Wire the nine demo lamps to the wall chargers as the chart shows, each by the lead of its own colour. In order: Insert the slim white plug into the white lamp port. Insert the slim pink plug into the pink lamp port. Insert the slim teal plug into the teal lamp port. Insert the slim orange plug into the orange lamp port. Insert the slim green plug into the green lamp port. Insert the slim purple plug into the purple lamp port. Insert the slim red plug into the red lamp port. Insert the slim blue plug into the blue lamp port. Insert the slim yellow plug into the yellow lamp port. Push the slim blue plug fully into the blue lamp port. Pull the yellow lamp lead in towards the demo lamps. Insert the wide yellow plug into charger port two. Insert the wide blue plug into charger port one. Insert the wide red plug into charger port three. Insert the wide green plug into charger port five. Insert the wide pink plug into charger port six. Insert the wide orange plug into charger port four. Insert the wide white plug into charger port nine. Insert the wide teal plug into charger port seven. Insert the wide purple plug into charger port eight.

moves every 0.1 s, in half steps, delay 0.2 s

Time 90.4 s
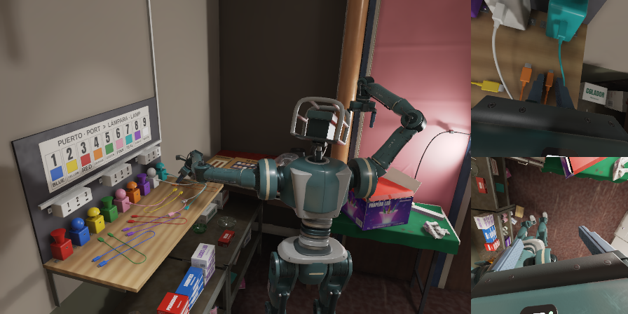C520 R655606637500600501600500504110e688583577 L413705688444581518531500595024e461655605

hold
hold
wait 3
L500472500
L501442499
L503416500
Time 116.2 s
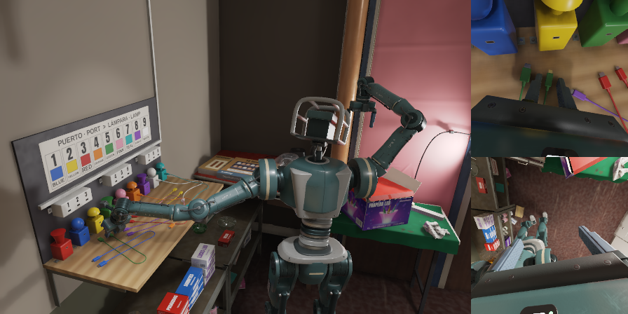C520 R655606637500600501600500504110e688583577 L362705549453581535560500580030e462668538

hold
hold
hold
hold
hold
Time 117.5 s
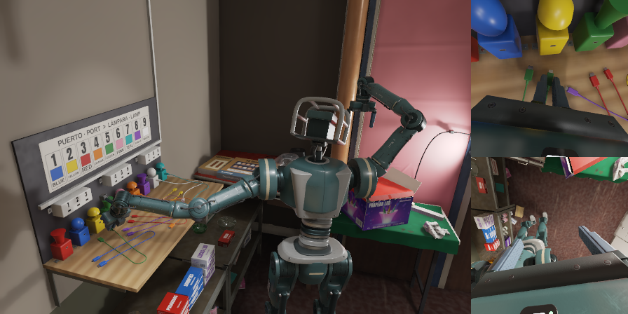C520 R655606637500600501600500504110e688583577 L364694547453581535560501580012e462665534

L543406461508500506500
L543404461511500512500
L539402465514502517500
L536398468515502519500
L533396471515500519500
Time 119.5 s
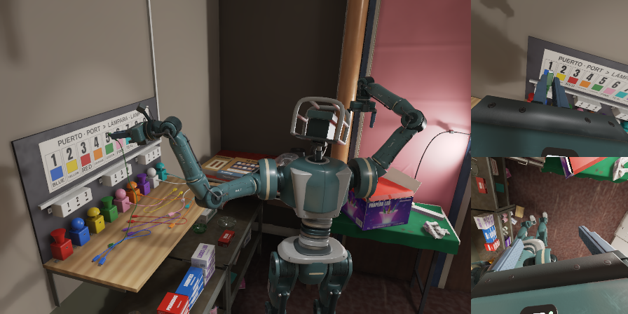C520 R655606637500600501600500504110e688583577 L393577515402516515515500599012e475638514

L496410482498492507500e509410527
L496434487
L496464493
L499488496
L499500499
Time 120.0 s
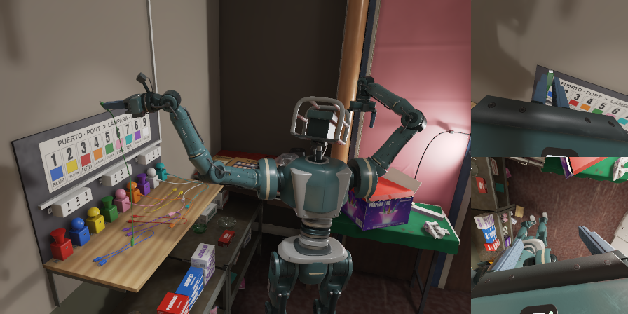C520 R655606637500600501600500504110e688582577 L392551510400507504505500600012e478615520

hold
hold
hold
hold
hold
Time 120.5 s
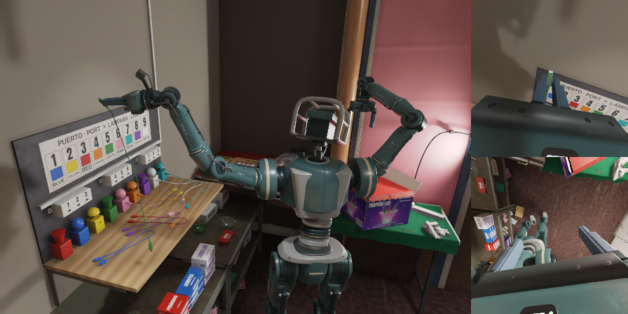C520 R655606637500600501600500504110e688582577 L392550510400506504504500600012e479613520

hold
hold
hold
hold
hold
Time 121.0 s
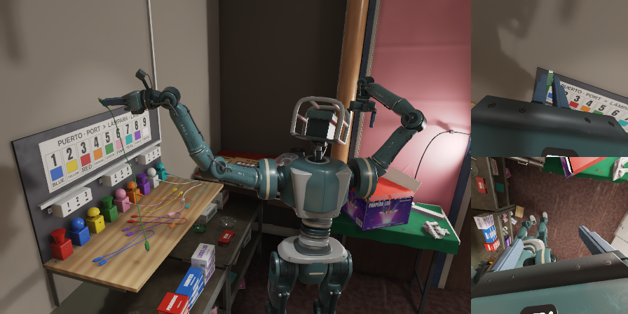C520 R655606637500600501600500504110e688582577 L392550510400506504504500600012e479613520

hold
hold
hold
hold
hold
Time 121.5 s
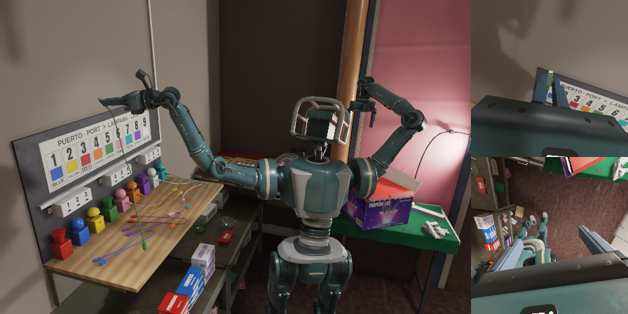C520 R655606637500600501600500504110e688582577 L392550510400506504504500600012e479613520

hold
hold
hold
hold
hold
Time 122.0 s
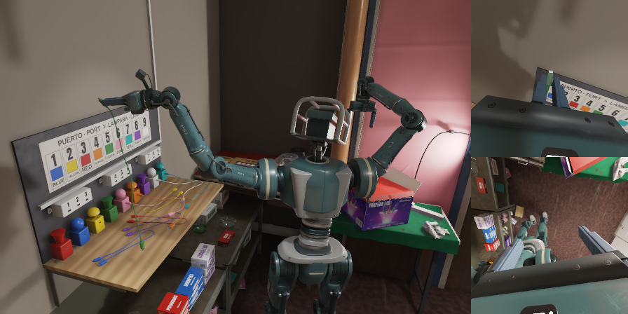C520 R655606637500600501600500504110e688582577 L392550510400506504504500600012e479613520

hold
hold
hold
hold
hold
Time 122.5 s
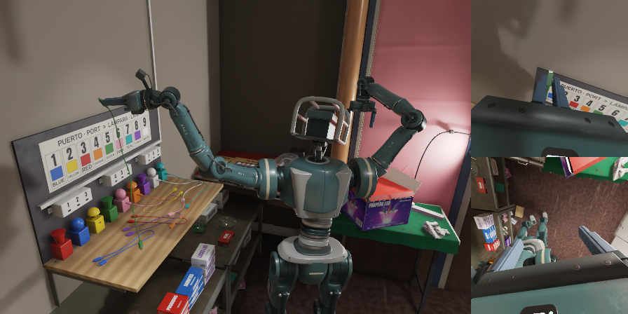C520 R655606637500600501600500504110e688582577 L392550510400506504504500600012e479613520

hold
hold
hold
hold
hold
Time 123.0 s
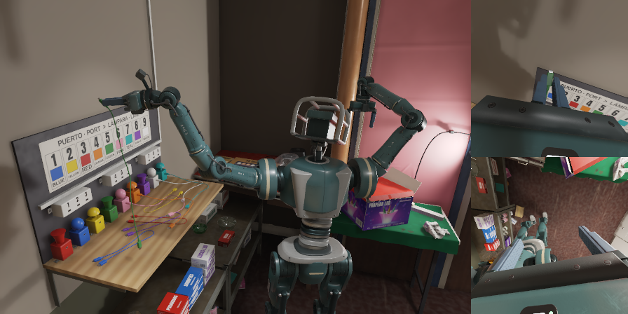C520 R655606637500600501600500504110e688582577 L392550510400506504504500600012e479613520

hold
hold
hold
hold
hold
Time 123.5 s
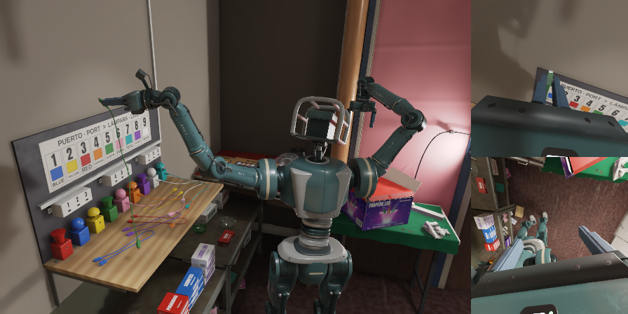C520 R655606637500600501600500504110e688582577 L392550510400506504504500600012e479613520

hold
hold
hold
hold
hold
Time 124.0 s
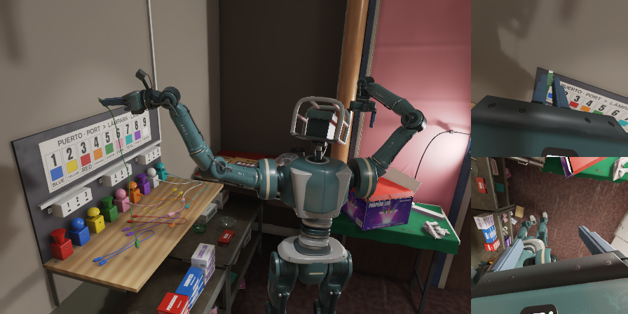C520 R655606637500600501600500504110e688582577 L392550510400506504504500600012e479613520

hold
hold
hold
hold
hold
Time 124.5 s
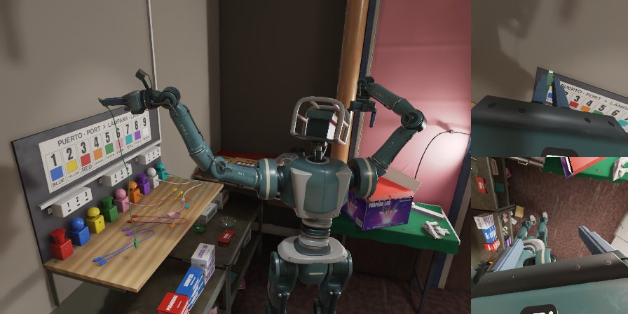C520 R655606637500600501600500504110e688582577 L392550510400506504504500600012e479613520

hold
L508500506501502499500
L517500514501506499500
L524500519500510500500e494512497
L525500520500510500500e489514503
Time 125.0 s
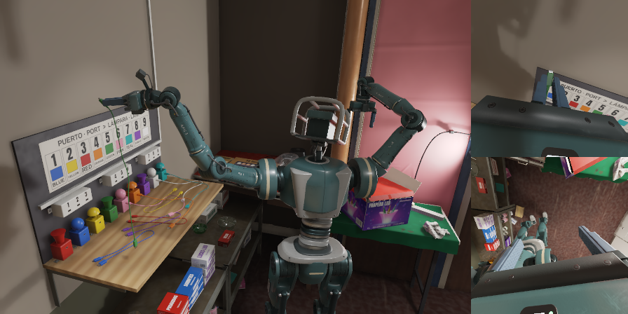C520 R655606637500600501600500504110e688582577 L392550510400507504504500600012e479613520

L521500519500508500500
L515500513500506500500
L511502509500506500500
L510504507
L514510512500504500500
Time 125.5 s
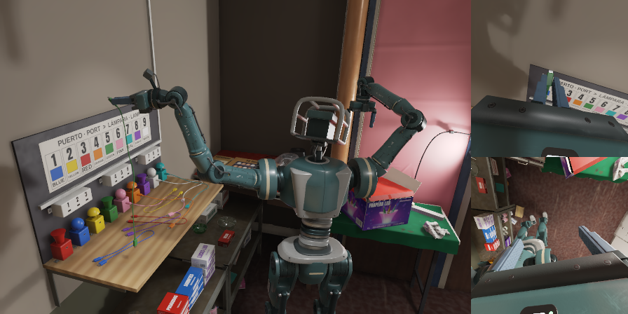C520 R655606637500600501600500504110e688582577 L398550515401507512512500599012e477616520

L518514519500508500500
L521516519500510500500
L522516517499508499500
L518512513499506499500
L510512510500504500500
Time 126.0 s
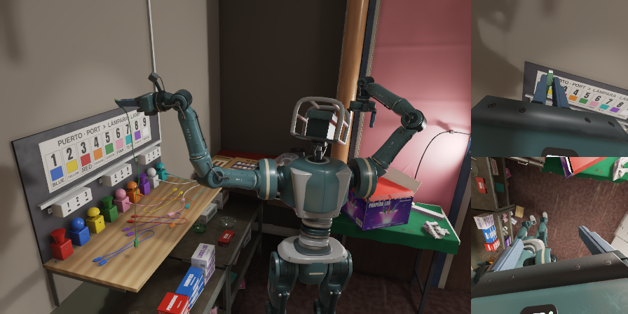C520 R655606637500600501600500504110e688582577 L402553519402507518518500598012e476621519

L505524511
L503536511
L501536510
L503532509
L503526506
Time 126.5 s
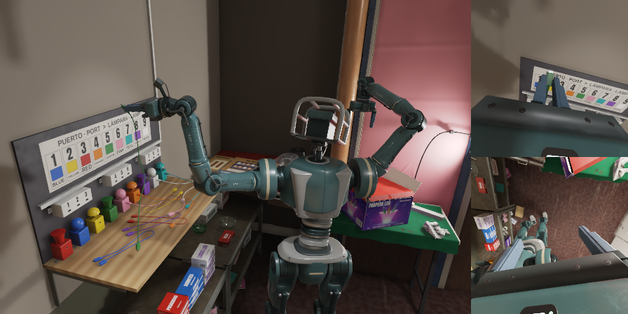C520 R655606637500600501600500504110e688582577 L405559522402507521521500598012e474628518

L503520506
L501518507
L500518506
L501518504
L501518504
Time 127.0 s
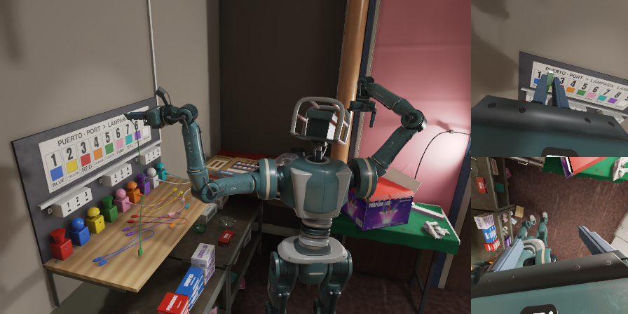C520 R655606637500600501600500504110e688582577 L406565524402507521521500598012e471635519

L500518506500502500500
L501516504
L503510503
L501504501
hold
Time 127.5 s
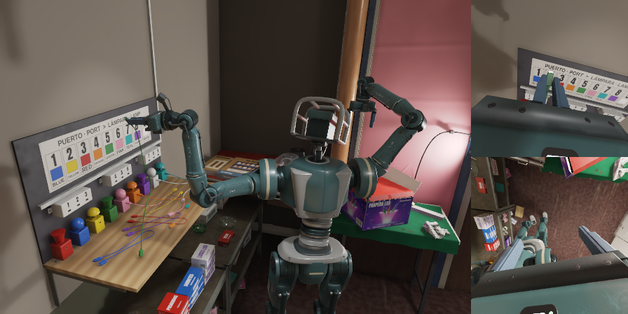C520 R655606637500600501600500504110e688582577 L406570525403507522522500598012e469641520

hold
L502524520499500493500
L506550544497500486500
L509570564496500482500
L511580572495500480500
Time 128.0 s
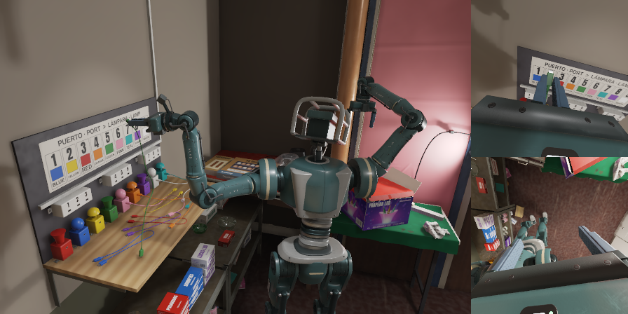C520 R655606637500600501600500504110e688582577 L406573527403509522522500598012e469642521

L511584575495500477500e490540518
L511582575495500477500e503532500
L513584577495504477500e523524469
L514586575495510477500e526520467
L513586574493514479500
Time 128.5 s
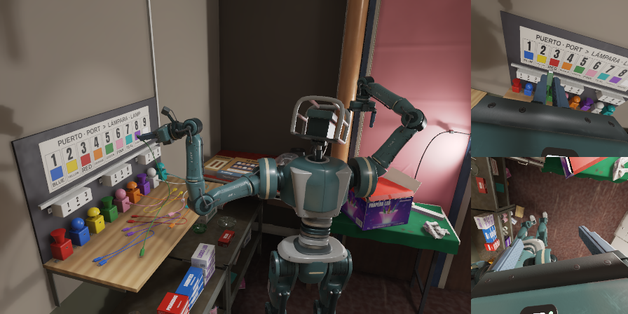C520 R655605637500600501600500504110e688582576 L409594546406527520521500598012e466653525

L508586575495512480500
L500590566493508479500
L489594552493504479500
L472598532493500479500
L457600516493500476500
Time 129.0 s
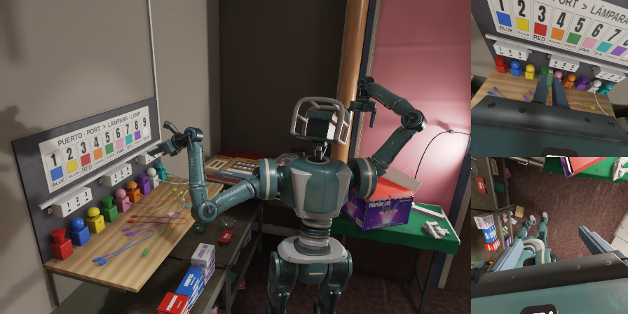C520 R655606637500600501600500504110e688582577 L411618566415546526529500596012e469660522

L452600508493500476500
L452600508492500477500e504518501
L452600508493500479500
L452598510493500479500
L453600509493500479500
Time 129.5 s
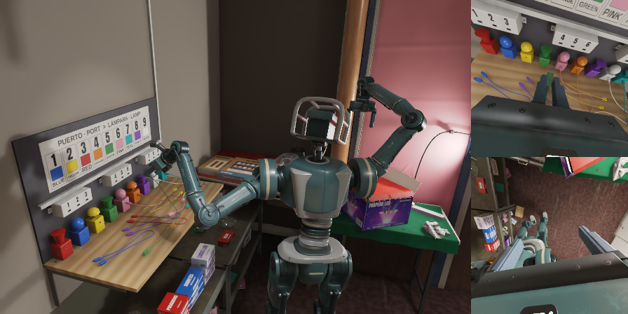C520 R655606637500600501600500504110e688582577 L400645572427564523529500596012e472665521

L453598509492502480500
L447594509495500483500e485506522
L442590509496500487500e482508528
L435588510e482508528
L432582510499500499500
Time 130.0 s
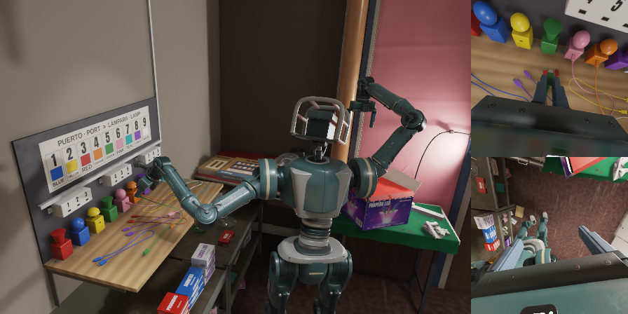C520 R655606637500600501600500504110e688582577 L387672574441578519530500596012e470667524

L433568511
L436554514500502503500
L447534515
L460516513
L479504507501500501500
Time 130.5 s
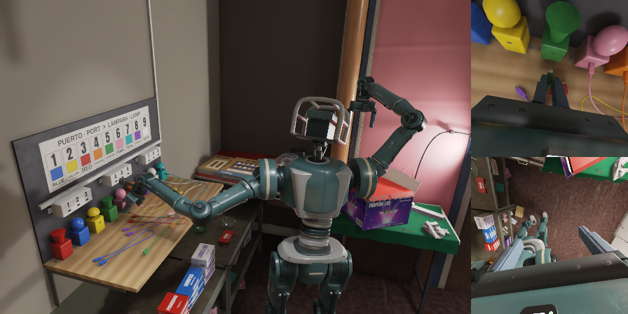C520 R655606637500600501600500504110e688583577 L369693577443581518530500595012e464667533

hold
hold
hold
hold
hold
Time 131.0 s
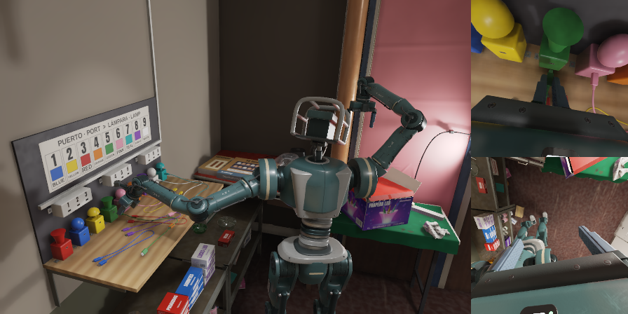C520 R655606637500600501600500504110e688583577 L364695578443580518531500595012e461666537

hold
hold
hold
hold
hold
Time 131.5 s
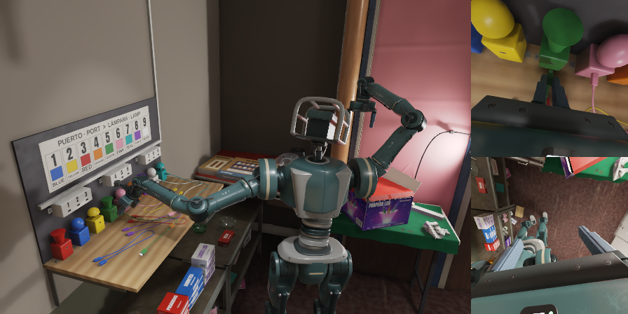C520 R655606637500600501600500504110e688582577 L364695578443580518531500595012e461666537

hold
hold
hold
L490498504
L483494505
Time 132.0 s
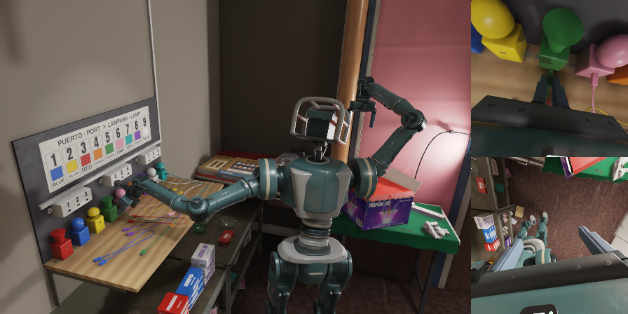C520 R655606637500600501600500504110e688582577 L364695578443580518531500595012e461666537

L484496504
L489500503
L492502500
L490502501
L489504503
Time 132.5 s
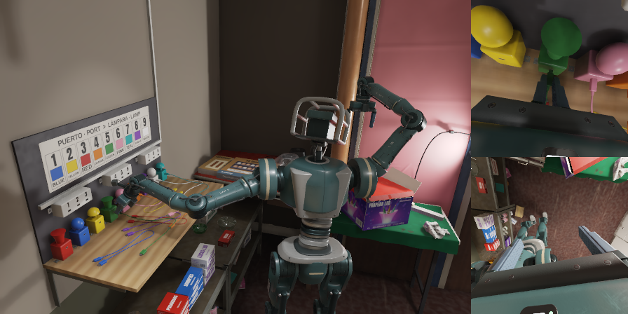C520 R655606637500600501600500504110e688582577 L361695579443580518531500595012e460664540

L486504505500500503500
L481504507
L481506507
L481506507
L481506507
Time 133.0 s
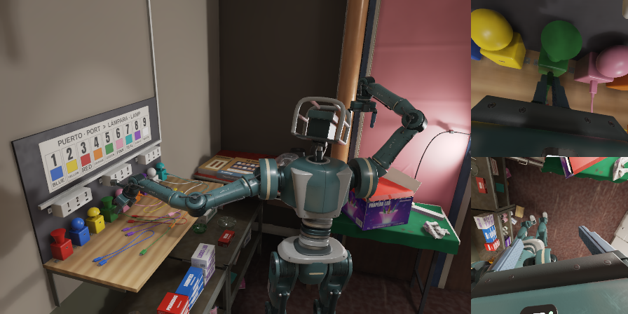C520 R656606636500600501600500504110e688582577 L359695579443580518531500595012e459663542

hold
hold
L493504504
L501502501
L503502500
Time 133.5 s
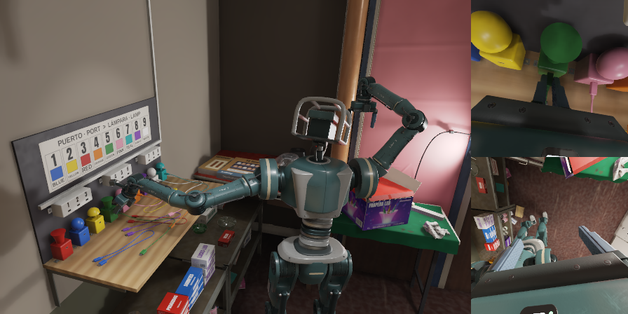C520 R656606636500600501600500504110e688583577 L359695579444581518531500595012e458662543

hold
hold
hold
L503500500500500497518
hold
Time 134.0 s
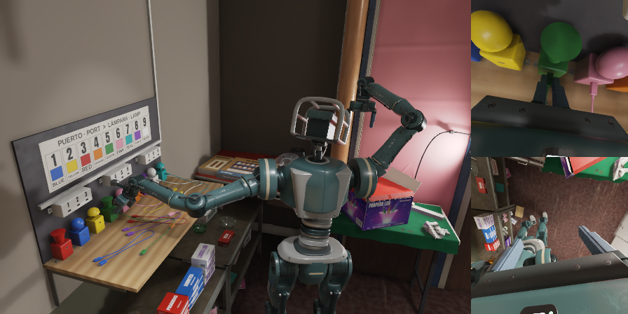C520 R655606637500600501600500504110e688582577 L359695579442579518530500595012e459663541

hold
hold
hold
hold
L514480495
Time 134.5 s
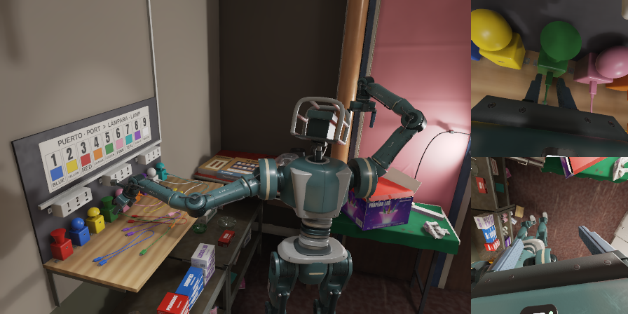C520 R655606637500600501600500504110e688582577 L359695579443580519530500595030e459663541

L530462488499496501500e513508473
L534464481499486501500e515510472
L526480478500474500500e512508480
L519494476501468499500
L515504478501466499500
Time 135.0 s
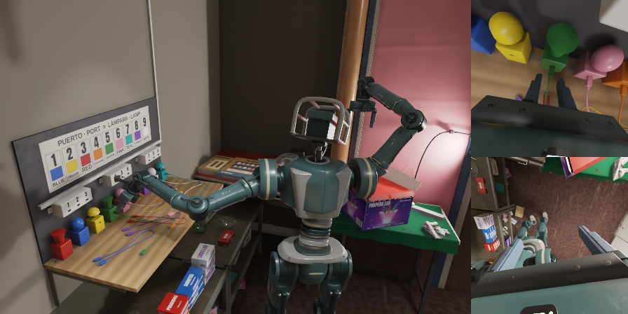C520 R655606637500600501600500504110e688582577 L365689576441580514524500597030e461664537

L513508476499464499500
L512508478499464499500
L513508479500464500500
L513510479500464500500
L515508478501464499500
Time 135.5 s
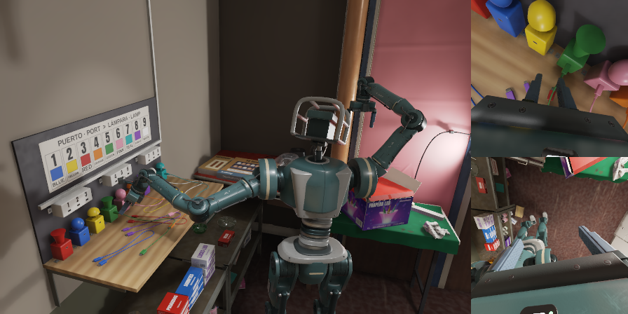C520 R655606637500600501600500504110e688582577 L369690570441580495491500600030e462665534

L515508478501464499500
L515508478499464499500
L515508478499464499500
L515508480501466499500e496506513
L513508482501470499500
